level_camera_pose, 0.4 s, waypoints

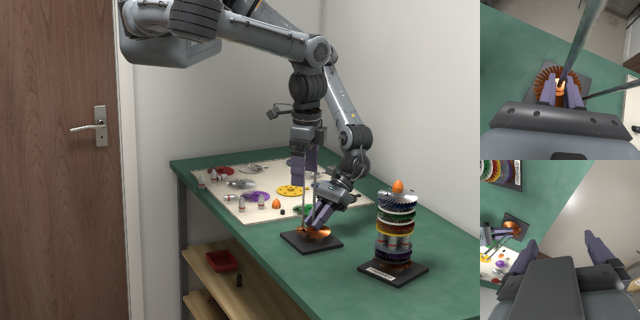R 152 584 1572, 0 100 0, -38 0 -92, 94. L 207 831 1839, -59 64 -49, -63 1 78, 19. Base. Camera 893, 0 33 94, 100 0 0
R538646643500600500462500408094 L552708710441564451437501578019 B500500500

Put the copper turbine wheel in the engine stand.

L552709710441564452437500578034
